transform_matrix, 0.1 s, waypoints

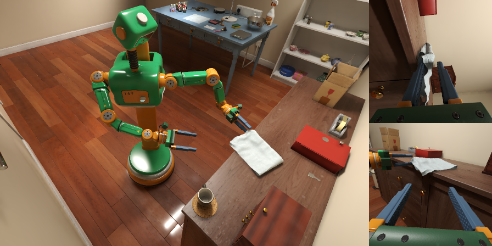R 349 302 829, 9 99 -11, 100 -9 0, 80. L 264 598 829, 88 48 -1, 1 0 100, 28. Camera 908 200 1554, -69 6 -72, 4 100 5
right matrix: 0.013 0.996 0.094 0.349 0.108 -0.094 0.990 0.302 0.994 -0.003 -0.109 0.829; gripper: 0.080
left matrix: -0.481 0.010 0.876 0.264 0.877 -0.004 0.481 0.598 0.008 1.000 -0.007 0.829; gripper: 0.028

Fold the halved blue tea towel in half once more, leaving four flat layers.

right matrix: 0.017 0.995 0.096 0.349 0.103 -0.097 0.990 0.302 0.995 -0.007 -0.104 0.829
left matrix: -0.482 0.013 0.876 0.256 0.876 0.002 0.482 0.592 0.005 1.000 -0.012 0.827
